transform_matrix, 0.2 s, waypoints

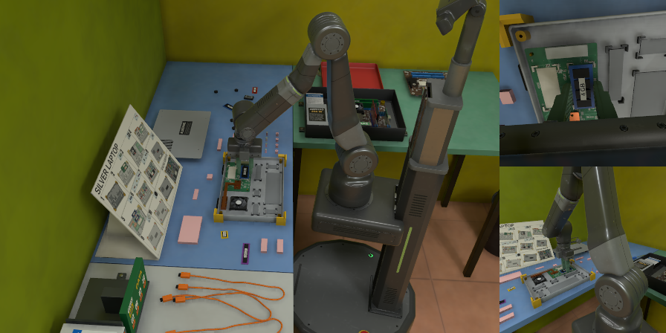R 418 53 33, 0 0 -100, -98 -18 0, 28. Base. Camera 95 1314 1151, 18 -74 -65, -97 -24 0
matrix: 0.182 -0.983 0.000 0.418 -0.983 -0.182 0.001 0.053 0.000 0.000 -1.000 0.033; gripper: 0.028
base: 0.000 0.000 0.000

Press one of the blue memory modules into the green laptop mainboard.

matrix: 0.182 -0.983 0.001 0.417 -0.983 -0.182 0.001 0.053 -0.001 -0.001 -1.000 0.029; gripper: 0.001
